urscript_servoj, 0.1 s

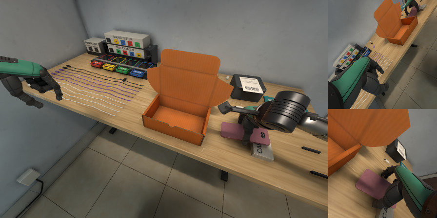R joints 48 70 -41 136 37 -96 70, 457 -280 826, -5 -14 -99, 93 -35 0, 79, tips 15 0 125, 24 94 125, 7 94 125, -10 40 66, -21 40 59. L joints 37 58 10 113 88 -98 -21, 468 329 960, 0 -1 -100, -67 74 -1, 18, tips 15 -24 124, 15 -71 126, 6 -43 74, -10 -41 66, -22 -39 60. Torso joints 156. Base. Head 0 31. Camera 194 0 1197, 71 0 -71, 0 -100 0
servoj([0.8417, 1.2187, -0.7075, 2.3742, 0.6449, -1.6787, 1.2231]) # right
rq_move(44) # right
set_thumb([0.015, 0.000, 0.125]) # right
set_index([0.024, 0.094, 0.125]) # right
set_middle([0.007, 0.094, 0.125]) # right
set_ring([-0.010, 0.040, 0.066]) # right
set_little([-0.021, 0.040, 0.059]) # right
servoj([0.6495, 1.0201, 0.1827, 1.9657, 1.5428, -1.7120, -0.3618]) # left
rq_move(208) # left
set_thumb([0.015, -0.024, 0.124]) # left
set_index([0.015, -0.071, 0.126]) # left
set_middle([0.006, -0.043, 0.074]) # left
set_ring([-0.010, -0.041, 0.066]) # left
set_little([-0.022, -0.039, 0.060]) # left
set_torso([0.156])
set_base([0.000, 0.000, 0.0000])
set_head([0.0016, 0.5414])

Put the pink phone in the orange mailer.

servoj([0.8281, 1.2264, -0.7122, 2.3746, 0.6331, -1.6633, 1.2301]) # right
rq_move(43) # right
set_little([-0.021, 0.040, 0.060]) # right
servoj([0.6486, 1.0203, 0.1842, 1.9672, 1.5431, -1.7124, -0.3611]) # left
rq_move(207) # left
set_index([0.015, -0.070, 0.126]) # left
set_ring([-0.010, -0.041, 0.065]) # left
set_little([-0.021, -0.039, 0.060]) # left
set_base([0.000, 0.000, -0.0003])
